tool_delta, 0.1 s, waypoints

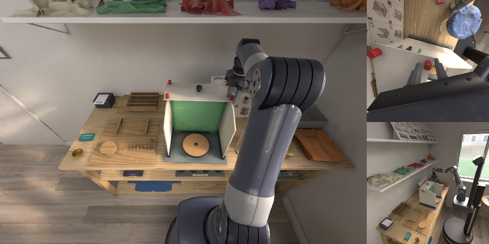R 241 441 553, 0 100 -1, 49 -1 -87, 34. Base. Head 0 49. Camera 786, 0 75 66, 100 0 0

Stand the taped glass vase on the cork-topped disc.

R500499501500500500500 B500499500 E502501
